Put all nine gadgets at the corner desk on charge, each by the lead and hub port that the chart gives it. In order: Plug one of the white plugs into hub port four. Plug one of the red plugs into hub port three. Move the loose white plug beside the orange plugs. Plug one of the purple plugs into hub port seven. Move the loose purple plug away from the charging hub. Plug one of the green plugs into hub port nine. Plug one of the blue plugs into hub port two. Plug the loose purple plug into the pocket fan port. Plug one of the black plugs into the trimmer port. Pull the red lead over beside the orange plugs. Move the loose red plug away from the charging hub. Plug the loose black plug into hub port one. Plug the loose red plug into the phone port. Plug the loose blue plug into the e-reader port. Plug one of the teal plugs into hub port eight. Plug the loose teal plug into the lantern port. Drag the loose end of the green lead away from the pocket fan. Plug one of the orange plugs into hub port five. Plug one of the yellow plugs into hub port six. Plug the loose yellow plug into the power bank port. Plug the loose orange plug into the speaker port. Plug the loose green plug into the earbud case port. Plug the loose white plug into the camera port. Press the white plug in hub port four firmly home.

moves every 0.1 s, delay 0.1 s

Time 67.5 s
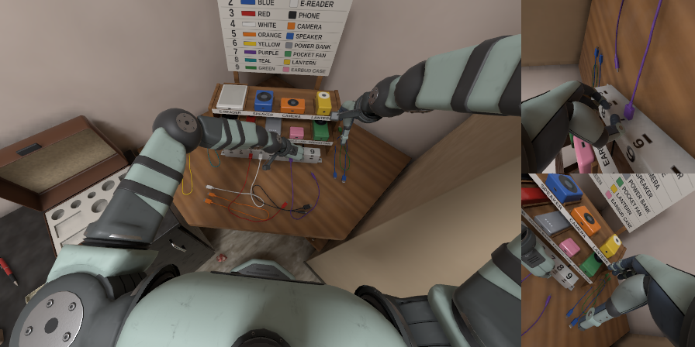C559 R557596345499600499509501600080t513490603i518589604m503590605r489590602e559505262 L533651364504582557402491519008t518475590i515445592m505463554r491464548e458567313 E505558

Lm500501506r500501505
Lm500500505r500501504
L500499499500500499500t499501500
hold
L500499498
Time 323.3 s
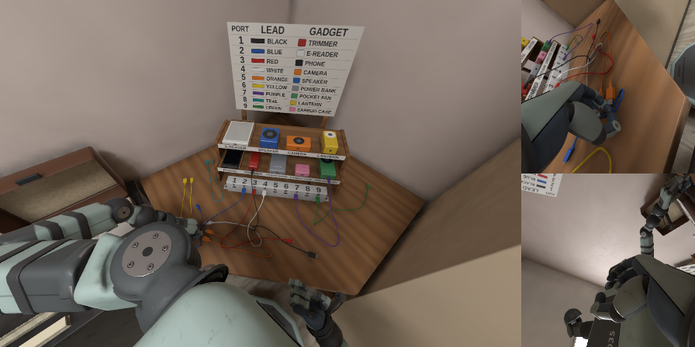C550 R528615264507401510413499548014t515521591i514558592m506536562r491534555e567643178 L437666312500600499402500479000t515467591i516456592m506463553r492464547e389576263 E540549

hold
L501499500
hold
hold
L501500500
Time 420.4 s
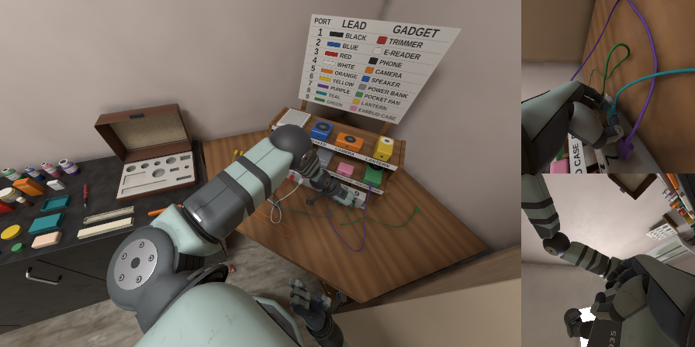C550 R528613264507401510413499548014t515521591i514558592m506536562r491534555e565642177 L582657348530584545417500556006t515474591i515450592m505462552r492464547e514562318 E540549

L501499501
L502500501
L502500501500501500500i501513492
L501499502
Lt502484492i501515491
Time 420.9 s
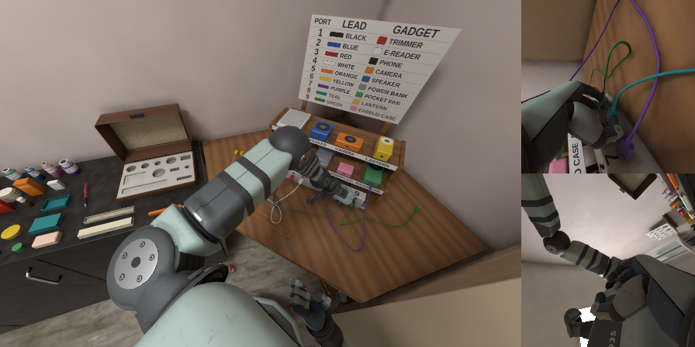C550 R528613264507401510413499548014t515521591i514558592m506536562r491534555e566642177 L583658348531584544418501557006t515474591i516450592m505462552r492464547e514563319 E540549

Lt502482490i503517489
Lt502479488i504519487
Lt503477486i504521485
L500500501t503474482i505523481
L501500502501499500500
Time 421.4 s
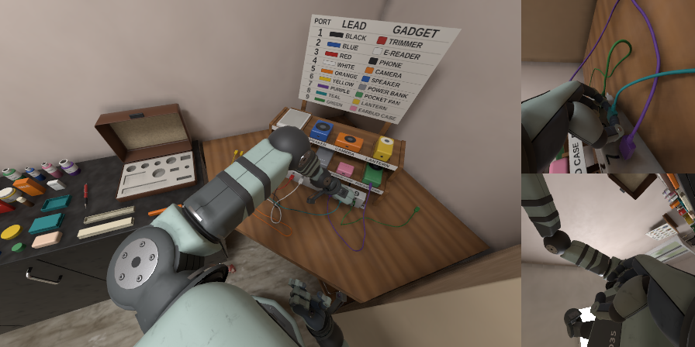C550 R528613264507401510413499548014t515521591i514558592m506536562r491534555e566642177 L583657349531584544418501557006t516474591i515450592m505462552r492464547e513563319 E540549

L502500503501498500500
L503500506501498500500
L505500508501498499500
L506500510501499499500
L506500512501501500500
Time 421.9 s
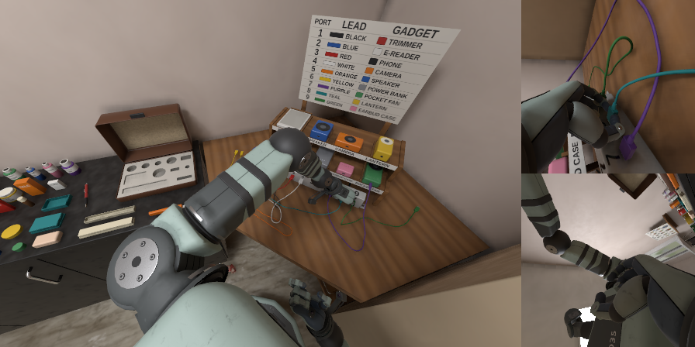C550 R528613264507401510412499548014t515521591i514558592m506536562r491534555e566643178 L585658350530584545416501555005t518474591i515450592m505462552r492464547e514564319 E540549

L506500512501502500500
L505499511
hold
hold
hold
L505498510501504499500
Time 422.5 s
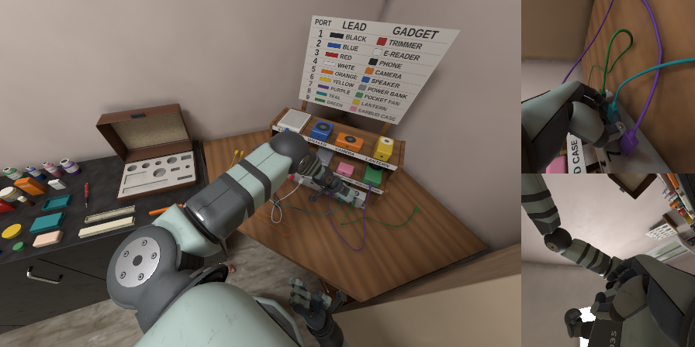C550 R528613265507401510413499548014t515521591i514558592m506536562r491534555e566643178 L586658352530584545417500556005t520474591i515450592m505462552r492464547e515566320 E540549

L505498511501507500500
L505498511501506500500
L505499511501503500500
hold
L505500510501501499500
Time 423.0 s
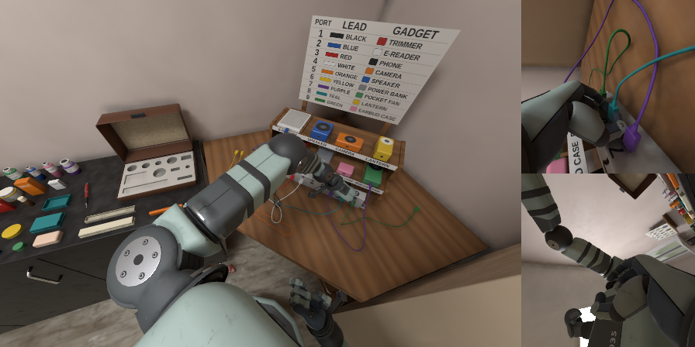C550 R528613265507401510413499548014t515521591i514558592m506536562r491534555e566643178 L586658353532585542422498563005t522474591i515451592m505462552r492464547e514568321 E540549

hold
hold
L503500507
L501500504t497480488i504519487
L501499503502500501500t499493497i502507497
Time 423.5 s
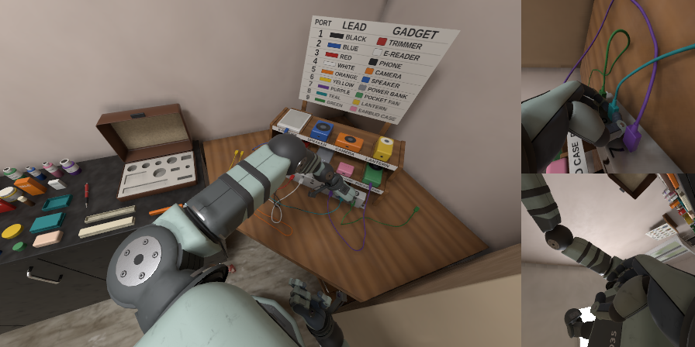C550 R528613265507401510413499548014t515521591i514558592m506536562r491534555e566643178 L586658353533585542423498563005t522474591i515451592m505462552r492464547e514569321 E540549

L501498503504500503500t500501500i500501500
L500494501505500505500i500499500
L498487498505500505500t499501500
L494476491501500501500t499501500i499499500
L490467485498500497500t498501500i499497500m500501502r500501502
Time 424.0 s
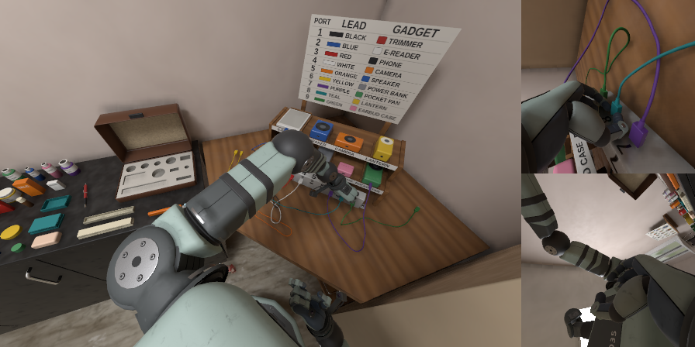C550 R528613264507401510413498548014t515521591i514558592m506536562r491534555e565642177 L585655352528584547423490563007t522475591i515450592m505462552r492464547e515563316 E540549

L487462486t496504500i499494500m500501505r500501504
L482462489t494503500m500501507r500501504
L468467494t495502500m500501506r500501505
L453474498499500500500t496500500m500500505r500501505
L445479503
